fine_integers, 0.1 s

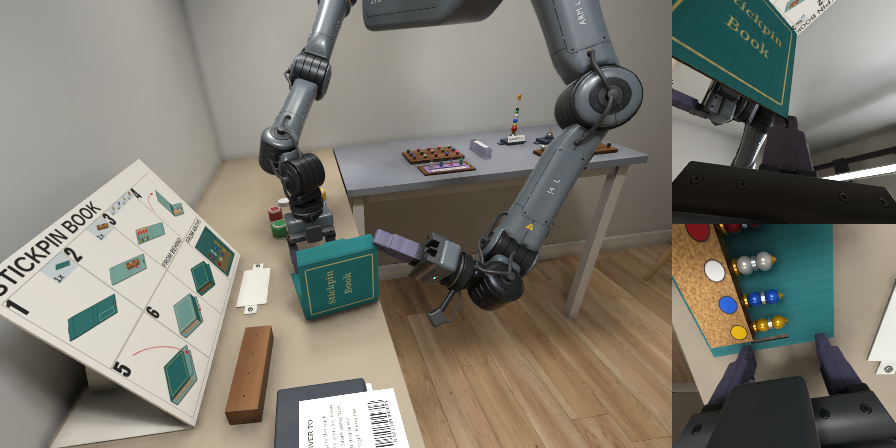R 444 96 15, 0 0 -100, 94 -33 0, 71. L 409 277 137, 59 -71 38, 20 59 78, 2. Base. Camera 748 651 453, -49 -73 -48, -80 59 -8
44434,9617,1477,25567,18198,-58,7060,40876,27653,13740,9522,6964,1171,191,0,0,0

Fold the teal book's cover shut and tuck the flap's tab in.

44148,9343,173,25498,18195,-177,7052,40013,25175,13560,12559,5639,2909,37,-5,11,0
